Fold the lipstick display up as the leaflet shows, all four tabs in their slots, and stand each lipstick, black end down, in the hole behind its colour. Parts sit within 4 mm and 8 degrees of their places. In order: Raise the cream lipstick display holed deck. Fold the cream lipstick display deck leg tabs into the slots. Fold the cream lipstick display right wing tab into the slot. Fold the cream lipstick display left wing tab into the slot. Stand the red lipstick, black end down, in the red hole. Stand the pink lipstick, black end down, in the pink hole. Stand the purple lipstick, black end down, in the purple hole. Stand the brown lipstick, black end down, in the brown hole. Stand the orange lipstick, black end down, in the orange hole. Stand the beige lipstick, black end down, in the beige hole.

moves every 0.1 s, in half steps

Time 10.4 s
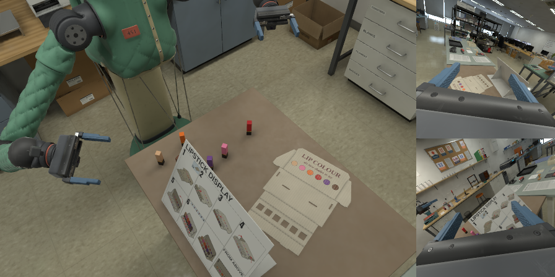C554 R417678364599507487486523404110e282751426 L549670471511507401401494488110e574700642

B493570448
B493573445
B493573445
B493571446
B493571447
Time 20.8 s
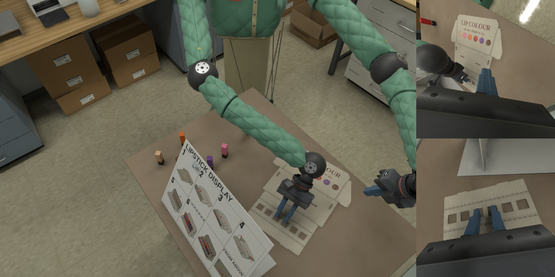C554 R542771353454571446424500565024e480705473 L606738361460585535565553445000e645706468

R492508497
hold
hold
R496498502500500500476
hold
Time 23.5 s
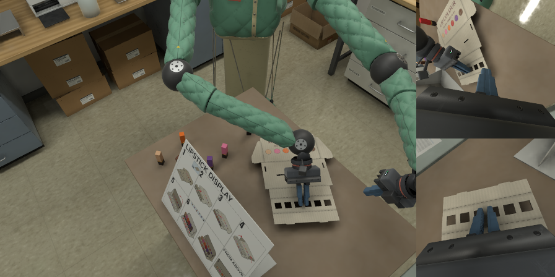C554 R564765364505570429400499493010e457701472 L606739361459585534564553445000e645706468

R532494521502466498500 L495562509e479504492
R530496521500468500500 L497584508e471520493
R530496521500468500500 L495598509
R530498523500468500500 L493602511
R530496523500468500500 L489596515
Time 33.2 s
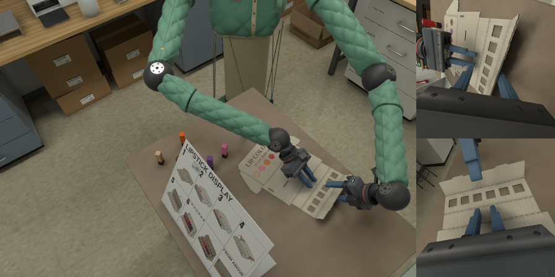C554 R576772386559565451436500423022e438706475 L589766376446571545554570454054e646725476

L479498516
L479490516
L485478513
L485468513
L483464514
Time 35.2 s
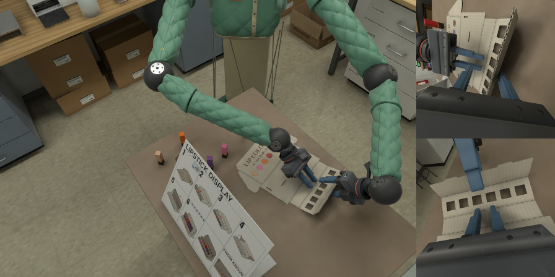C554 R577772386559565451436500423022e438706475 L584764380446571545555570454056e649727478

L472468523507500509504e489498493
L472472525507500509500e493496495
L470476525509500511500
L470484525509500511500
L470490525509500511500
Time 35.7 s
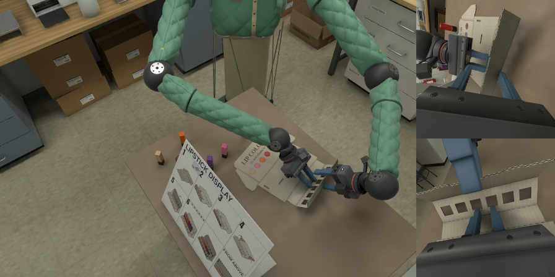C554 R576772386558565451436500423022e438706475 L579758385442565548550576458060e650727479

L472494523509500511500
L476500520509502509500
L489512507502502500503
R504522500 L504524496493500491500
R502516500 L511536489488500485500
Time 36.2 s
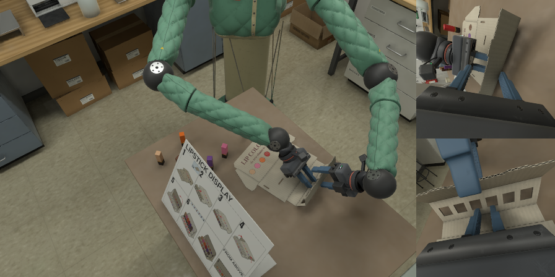C554 R576772387558565451436500423022e438706475 L578757385442565548550576458063e650728479

R496508502 L511542489488500485500
R491494507 L502534498491500489500
R485480515e498482496 L495522507493502493500
R463474536e466482505 L491508511496500496503
R437474558e437490516 L493498511498500500509
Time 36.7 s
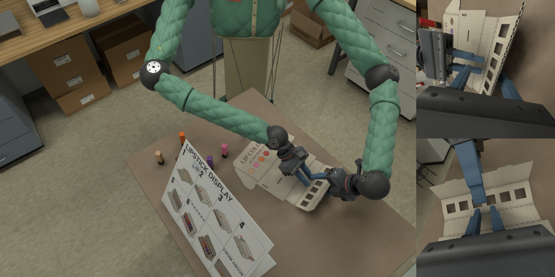C554 R573769389557566452436500423022e433703476 L579766384449574543557567452063e652728480

R420488570e422504526 L493492511
R426502567e428512529 L491492511500500500506
R452518545e460518520 L491494509
R478526520e489518509 L491494509500500500507
R495532507e510522501 L489494511
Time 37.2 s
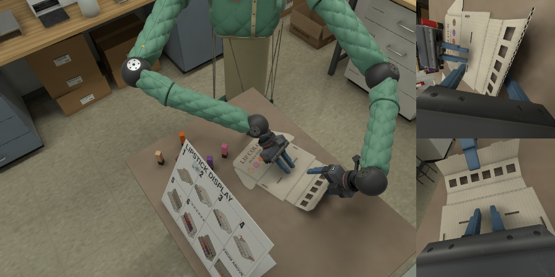C554 R558771401557566452436500423022e416705482 L577764386449574543557567452085e653728481

R498530504e514520499 L485492513500500500507
R496526504 L481492516
R496526504 L479490516500500500508
L481482514
L485474512502500504500
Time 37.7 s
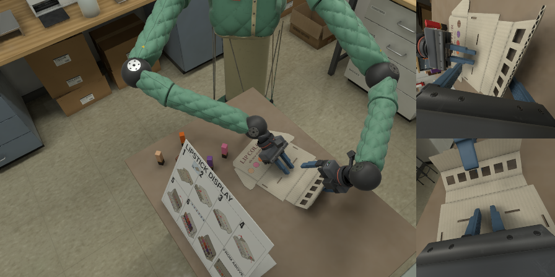C554 R558772402558565451436500423022e416707483 L573762389449574543557567452100e653729481

L487470509e489494491
L487470511504500504500e489492491
R496526504 L485470513505500506500
R495526507 L485472513507500507500
R495526507 L481476516507500507500
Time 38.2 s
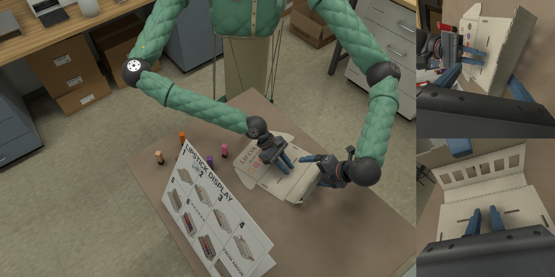C554 R558772401559565451436500423022e415707483 L570755392446571545554571455101e654728481

R495526507 L480480518
L480484518
L483488516
L502498498
L524508480500500500500
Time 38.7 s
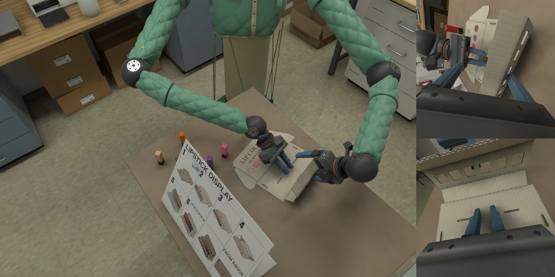C554 R558772402559565451436500423022e415707483 L568753394445570546553572455101e654729481

L532522473498500498500
L528532477498500498505
L513534491
L498528502
L485516513
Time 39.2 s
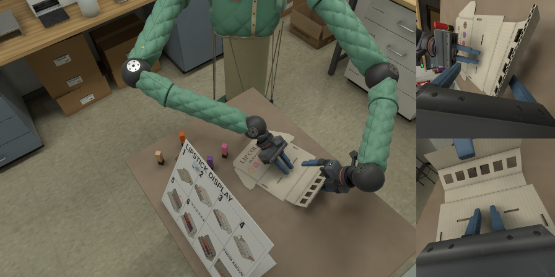C554 R558772402559565451436500423022e415707484 L573760389445570546554571455105e652730481

L478502520502500502500
R495526509 L480486520505500506500
R491526511 L481476516505500508500
R483526516 L481472516505500508500
R476526522 L478474518507500505500
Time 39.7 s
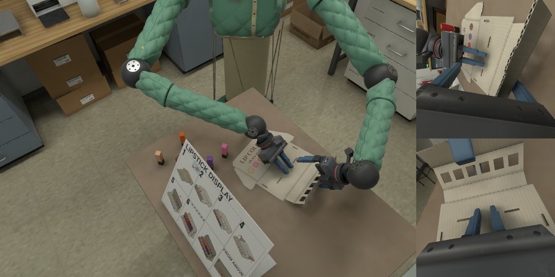C554 R557772402559564451436500423022e414708484 L569758393442566548551575457106e652732482

R472526525 L476480520504500504500e489500493
R472526525 L476484520
R480526518 L483488516
hold
R495526507
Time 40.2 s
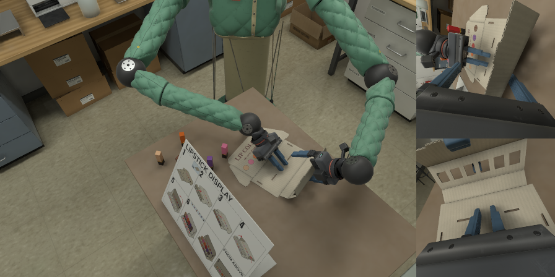C554 R553772406559564451436500423022e409709486 L564755397442565549550576458106e653732483

hold
hold
L498496502
hold
L500498500500500498494
L507504493491500491500
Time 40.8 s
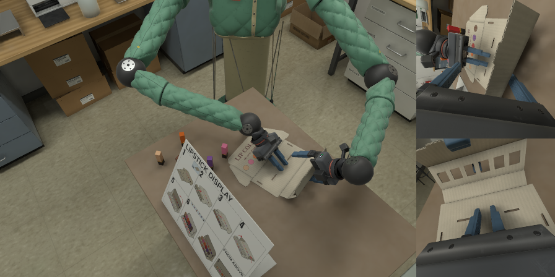C554 R553772406559564451436500423022e409709486 L565755396442565549550576458106e653732483

R492526505 L517510484482500482489
L526516479477500474500
L530518477477500472495
R495516507 L530520475477500472500
R495506507 L528518475477500472495
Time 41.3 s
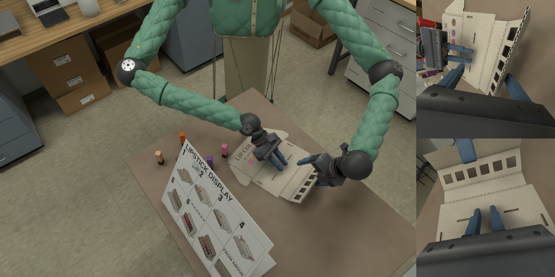C554 R553772405559564451436500423022e409708486 L571760391458583536564555446090e656727482

R495494507e511472487 L528516477475500472500
R495484507e511472487 L528512479475500472495
R498480504 L534506475477498474500
R502482502 L539506470482498478500
R510488497 L547504465489500487500
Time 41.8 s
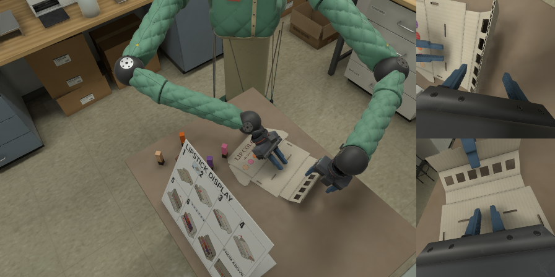C554 R552769406557566452436500423022e409704485 L580764383478596518574528439080e659722481

R515494490 L547500463
R521498484 L546498461
R522500482 L541498464
R525498484 L539498468e478486480
R521496484 L535494472
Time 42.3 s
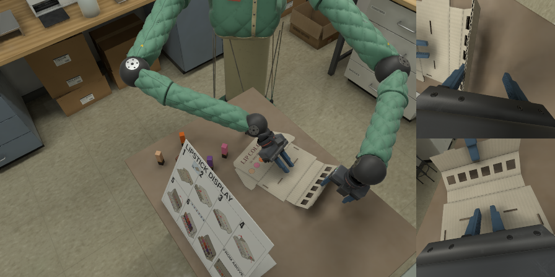C554 R558769401557567452436500423022e415704482 L591765374480596517574526438080e658718479

R517496488 L530494477
R513496493 L523496484
R506498495 L515498490
R502498500 L508496495
hold
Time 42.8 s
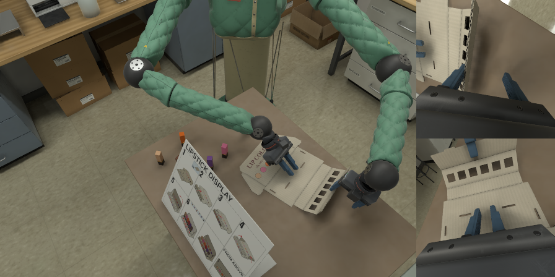C554 R561769398557567452436500423022e419704481 L597765369480597517574526438080e657716478

L498496500
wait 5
R498498502
hold
hold
R500498504
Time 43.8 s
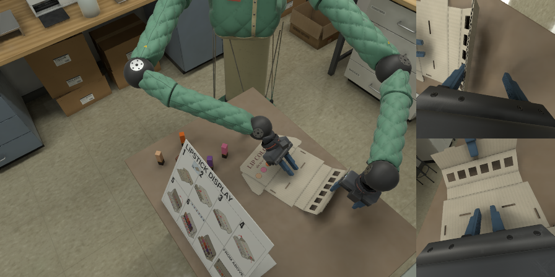C554 R561769398557567452436500423022e419704481 L597765369480597517574526438080e657716478

hold
R498498504 L497496506502500502500
R493500507e506496497 L481492516509500511500
R487504511 L466490527518500522497
R487510511 L457492536523500528500
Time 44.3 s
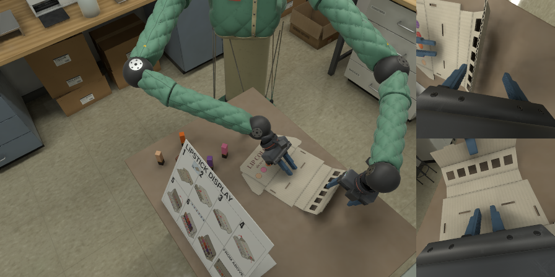C554 R560770400557567452436500423022e418704481 L593764372470592525571539441080e656718478

R489518511 L454498541525500530500
R495524507 L454500541525500528500
R496526504 L458502538523500526497
R498528504 L459502534518500522500
L461502532516500517511
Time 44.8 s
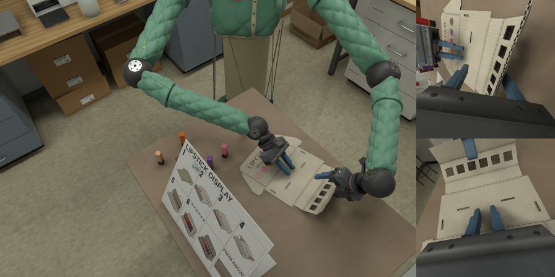C554 R559772400558565451436500423022e417707483 L582764382451577541559564451074e652726479

L466498527509500509500
L470492525502500504518
L474490523
L478486520500500500508
L481478516502500502500e491496493
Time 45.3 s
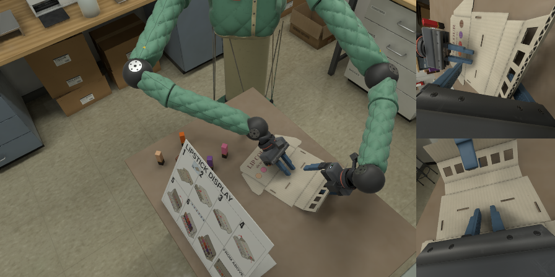C554 R559772400559565451436500423022e417707483 L575763387449575543557567452101e652729481

L485470513502500504500
L487466511502500504500
L485468512504500504500
L483468514507500505500
L481468516507500507500
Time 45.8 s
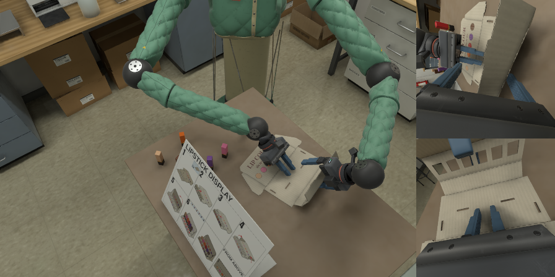C554 R559772400559565451436500423022e417707483 L572756390446571545555570455101e653728481

L482474518505500508500
L480478518505500506500
L479484516
L483490514
L504498496500500500500
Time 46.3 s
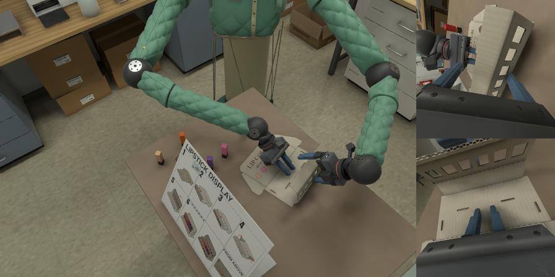C554 R559772400559565451436500423022e417707483 L569752393444569546553572456101e653729481

L524508480
L532522473498500498500
L526534477498500498504
L513534489498500498500
L500528500
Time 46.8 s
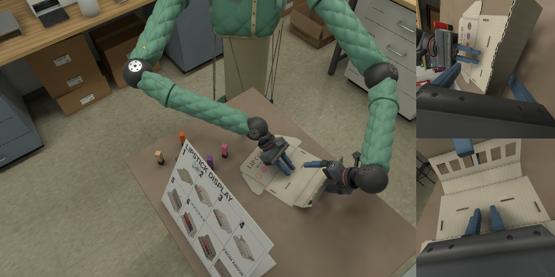C554 R559772400559565451436500423022e417707483 L575760387445571545554571455105e652729480

L496516504
hold
hold
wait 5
L498498500
hold
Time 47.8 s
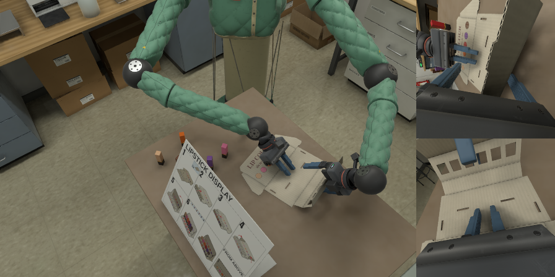C554 R559772400559565451436500423022e417707483 L575761387446571545554571455105e651730481

hold
hold
L489496511
L480494518502500504500
R497528506 L478486520505500506500e489502495
R493528509 L480478518507500507500
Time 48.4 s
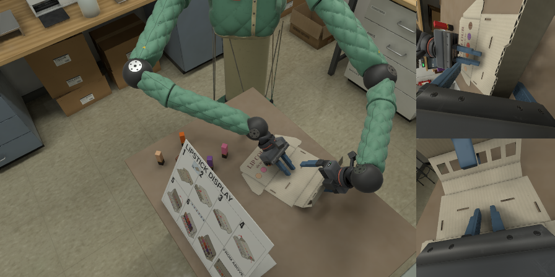C554 R559772400559565451436500423022e417707483 L572761390444569546553572456105e652731481

R487528513 L480472518507500507500
R482528520 L478476518507502507500
R478528522 L476480520
R478528520e498500500 L474484523
R487528515 L480488518
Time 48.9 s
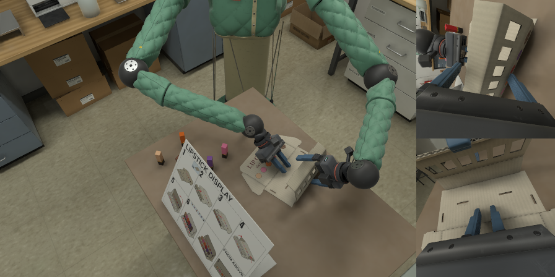C554 R555772404559565451436500423022e412708485 L567756394442565549550576458106e652731482

R495528509
hold
hold
L498506500496500496481
L500514500491500489472
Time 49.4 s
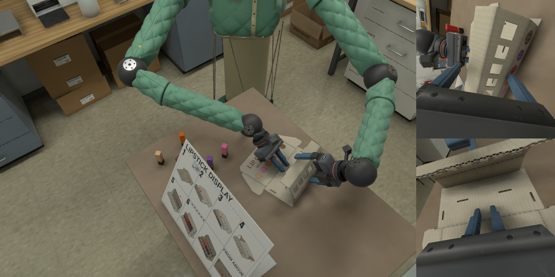C554 R554772404559565451436500423022e411707485 L567756394443567548551575457105e652732482

L500518500486500483500
L500520500484500481470
L498520500482500480500
R498528504 L498522500482500478494
L500524500482500478500
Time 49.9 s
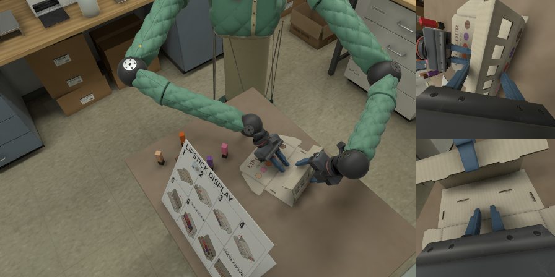C554 R554772404559565451436500423022e411707485 L568760393456582536563557447071e655728482

L500524500482500478497
L500524500482500480500
L500524500484500481500
L500522500484500481497
L500520500484500481496
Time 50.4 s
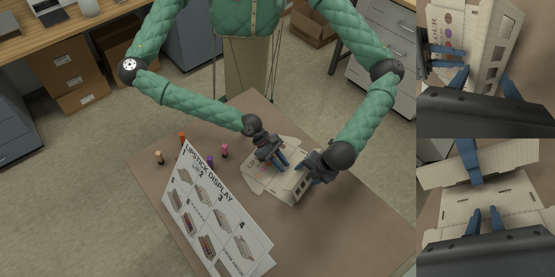C554 R554772404559565451436500423022e411707485 L569765392473594522572535440067e657726482

L498520502484500481500
L496520504484500479500e495492492
L494518505482500478500
L494514505482500478500
L493510507484500483500
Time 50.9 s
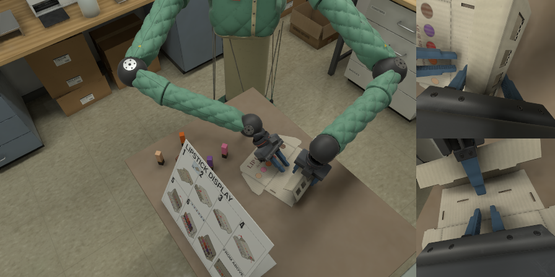C554 R554772404559565451436500423022e411707485 L568769393490599508576512437066e658724482

L491508509489500487500
L489506511491500489500
L489504511493500491497
L493502507495500494500
L494502505500500498490
